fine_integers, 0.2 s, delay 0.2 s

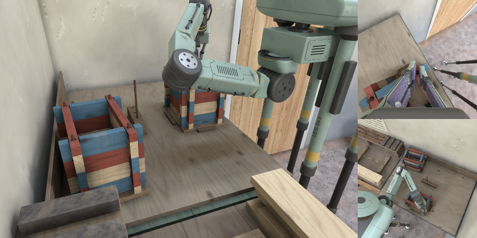R 350 -353 1050, -20 -35 -91, -87 50 0, 6. Base. Camera 843 673 1340, -32 -82 -47, -93 36 1
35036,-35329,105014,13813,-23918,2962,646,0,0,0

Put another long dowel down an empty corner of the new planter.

35014,-35364,105061,13817,-23923,2964,2163,6,-1,0
